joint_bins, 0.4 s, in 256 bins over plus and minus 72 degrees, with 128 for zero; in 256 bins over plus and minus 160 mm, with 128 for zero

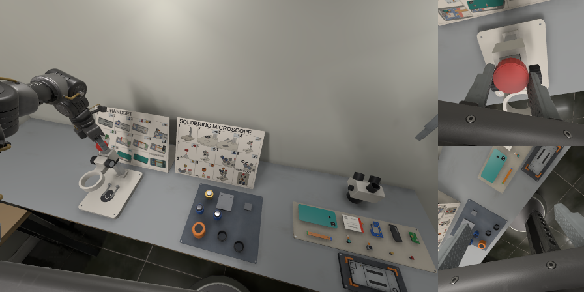R joints 159 51 -138 121 -82 38 -166, 390 -410 1370, 0 0 -100, -77 -64 0, 110. L joints 92 44 -125 48 -65 22 -113, 581 571 1052, 0 1 -100, -52 -85 -1, 44. Torso joints 934. Base. Head 7 48. Camera 127 9 1628, 66 8 -75, 12 -99 0

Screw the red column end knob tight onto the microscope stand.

128 128 128 128 128 128 128 255 131 128 118 132 135 132 63 96 129 128 128 128 128 128
